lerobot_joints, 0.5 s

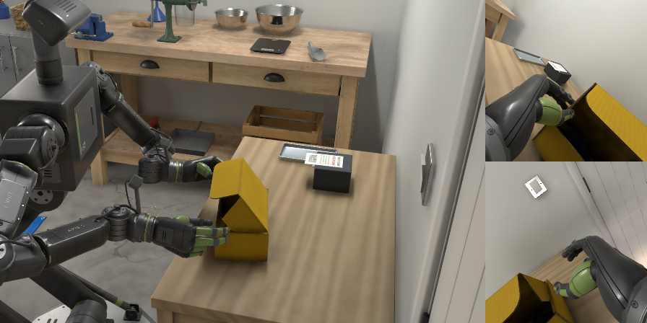R joints 4 77 -33 138 -28 -56 170, 461 -274 143, 79 55 -26, 60 -79 15, 53, tips 15 13 124, 23 81 125, 7 81 125, -10 40 66, -21 39 60. L joints 35 17 -74 119 -45 -96 148, 477 8 113, 86 -46 -22, -49 -86 -13, 3, tips 15 -37 125, 25 -57 127, 6 -54 125, -10 -42 57, -21 -41 52. Torso joints 343. Base. Camera 552 -1323 871, -3 88 -47, 100 5 3
{"right_j1.pos": 3.6, "right_j2.pos": 77.4, "right_j3.pos": -33.1, "right_j4.pos": 138.0, "right_j5.pos": -28.4, "right_j6.pos": -56.0, "right_j7.pos": 170.4, "right_grip.pos": 55, "right_thumb_x.pos": 14.8, "right_thumb_y.pos": 13.0, "right_thumb_z.pos": 124.1, "right_index_x.pos": 23.4, "right_index_y.pos": 80.6, "right_index_z.pos": 125.4, "right_middle_x.pos": 6.8, "right_middle_y.pos": 80.5, "right_middle_z.pos": 125.1, "right_ring_x.pos": -9.7, "right_ring_y.pos": 40.4, "right_ring_z.pos": 65.8, "right_little_x.pos": -21.5, "right_little_y.pos": 39.4, "right_little_z.pos": 59.6, "left_j1.pos": 35.2, "left_j2.pos": 17.1, "left_j3.pos": -74.4, "left_j4.pos": 118.9, "left_j5.pos": -45.5, "left_j6.pos": -96.0, "left_j7.pos": 148.4, "left_grip.pos": 3, "left_thumb_x.pos": 15.2, "left_thumb_y.pos": -37.2, "left_thumb_z.pos": 125.1, "left_index_x.pos": 25.1, "left_index_y.pos": -56.7, "left_index_z.pos": 127.1, "left_middle_x.pos": 6.0, "left_middle_y.pos": -53.5, "left_middle_z.pos": 124.8, "left_ring_x.pos": -10.2, "left_ring_y.pos": -42.4, "left_ring_z.pos": 57.2, "left_little_x.pos": -21.4, "left_little_y.pos": -41.1, "left_little_z.pos": 51.9, "t1.pos": 342.5, "forward.pos": 0.0, "left.pos": 0.0, "turn_left.pos": 0.0}

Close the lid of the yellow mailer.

{"right_j1.pos": 19.6, "right_j2.pos": 86.9, "right_j3.pos": -27.1, "right_j4.pos": 132.8, "right_j5.pos": 23.5, "right_j6.pos": -36.0, "right_j7.pos": 124.0, "right_grip.pos": 55, "right_thumb_x.pos": 14.8, "right_thumb_y.pos": 13.1, "right_thumb_z.pos": 124.2, "right_index_x.pos": 23.3, "right_index_y.pos": 80.5, "right_index_z.pos": 125.3, "right_middle_x.pos": 6.8, "right_middle_y.pos": 80.6, "right_middle_z.pos": 125.1, "right_ring_x.pos": -9.8, "right_ring_y.pos": 40.5, "right_ring_z.pos": 65.0, "right_little_x.pos": -21.3, "right_little_y.pos": 39.5, "right_little_z.pos": 59.7, "left_j1.pos": 35.3, "left_j2.pos": 17.3, "left_j3.pos": -74.5, "left_j4.pos": 119.0, "left_j5.pos": -45.0, "left_j6.pos": -95.7, "left_j7.pos": 148.2, "left_grip.pos": 0, "left_thumb_x.pos": 15.7, "left_thumb_y.pos": -47.8, "left_thumb_z.pos": 122.0, "left_index_x.pos": 22.3, "left_index_y.pos": -46.3, "left_index_z.pos": 123.7, "left_middle_x.pos": 5.9, "left_middle_y.pos": -52.2, "left_middle_z.pos": 124.0, "left_ring_x.pos": -10.3, "left_ring_y.pos": -42.6, "left_ring_z.pos": 57.2, "left_little_x.pos": -21.0, "left_little_y.pos": -41.0, "left_little_z.pos": 51.9, "t1.pos": 342.0, "forward.pos": -0.1, "left.pos": 0.2, "turn_left.pos": 0.0}
